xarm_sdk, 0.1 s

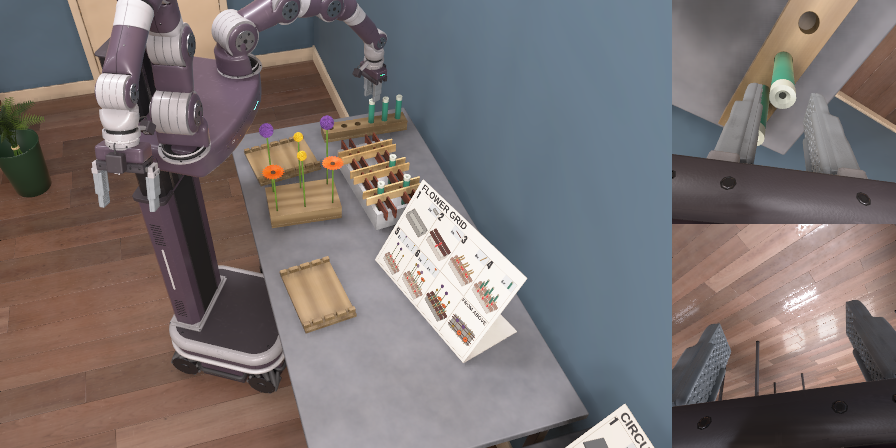R 102 -497 575, 5 -35 -94, 99 14 0, 94. L 378 588 160, 0 -1 -100, -79 62 -1, 35. Base. Camera 737 -1248 1442, -18 67 -72, 97 26 0
right.set_servo_cartesian([102.5, -497.1, 574.8, -179.9, 20.7, 97.9])
right.set_gripper_position(850)
left.set_servo_cartesian([378.4, 588.3, 159.6, -179.7, -0.2, -128.0])
left.set_gripper_position(321)
base.move(0.0, 0.0, 0.0)

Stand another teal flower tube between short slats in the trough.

right.set_servo_cartesian([102.9, -497.0, 574.9, -179.9, 20.6, 97.9])
left.set_servo_cartesian([379.1, 588.0, 137.2, -179.7, 0.0, -128.0])
left.set_gripper_position(301)
base.move(0.1, 0.0, 0.0)
